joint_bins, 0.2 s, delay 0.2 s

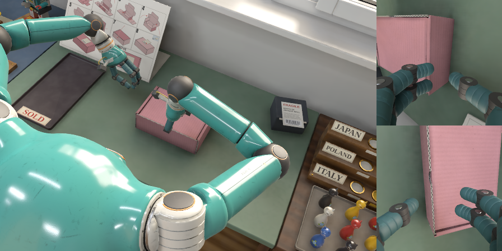R joints 84 44 -58 114 63 -90 80, 484 -34 905, 32 15 -94, 95 2 32, 48, tips 0 -34 145, 12 33 147, -12 27 146. L joints 83 65 -68 80 122 -63 -67, 562 174 887, 1 -61 -79, -1 79 -61, 19, tips 0 21 146, 12 -15 145, -12 -16 145. Torso joints 442. Base. Camera -273 -330 1861, 61 20 -77, 44 -89 11

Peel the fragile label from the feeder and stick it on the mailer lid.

119 151 131 130 125 146 106 54 128 128 128 128 127 128 128 128 128 154 110 105 123 98 117 157 160 128 142 128 128 114 128 128 114 128 128 128 128 128
